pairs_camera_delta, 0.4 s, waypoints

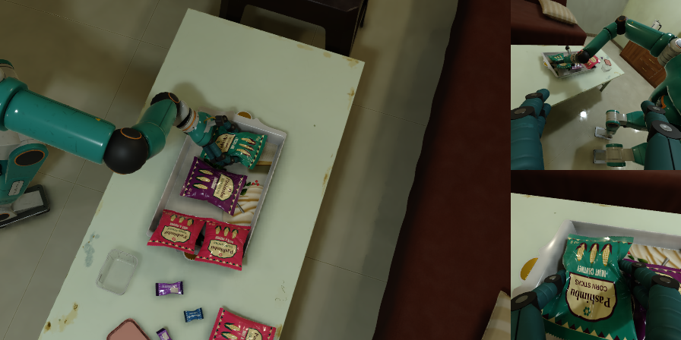R -61 -62 1830, 68 40 62, -10 88 -46, 70, tips 0 -48 146, 12 39 147, -12 40 147. L -411 -541 1648, 21 97 12, -79 25 -56, 126, tips 0 75 145, 12 -74 147, -12 -74 147. Camera 1704, 6 -40 -91

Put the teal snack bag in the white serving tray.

R: position x=-1 y=+10 z=+20 rotation rx=+0.0 ry=+0.1 rz=-0.1 grip=-3 thumb thumb_x=+0 thumb_y=+1 thumb_z=+0 index index_x=+0 index_y=-2 index_z=+0 middle middle_x=+0 middle_y=+0 middle_z=+0 | L: position x=+0 y=+0 z=+0
